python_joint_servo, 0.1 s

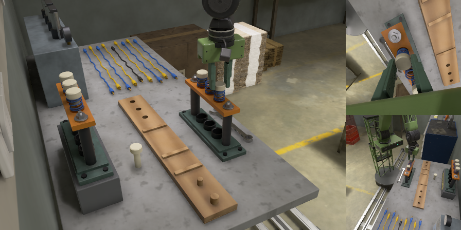R joints 5 27 127 0 26 61, 654 -55 183, -1 0 -100, 91 41 -1, 31. Torso joints 688. Base. Camera 636 750 600, 16 -83 -53, -99 -16 -4
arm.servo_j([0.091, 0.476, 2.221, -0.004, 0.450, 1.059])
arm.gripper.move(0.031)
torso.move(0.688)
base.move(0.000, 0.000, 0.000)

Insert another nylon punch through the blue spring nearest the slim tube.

arm.servo_j([0.091, 0.481, 2.223, -0.004, 0.440, 1.059])
arm.gripper.move(0.023)
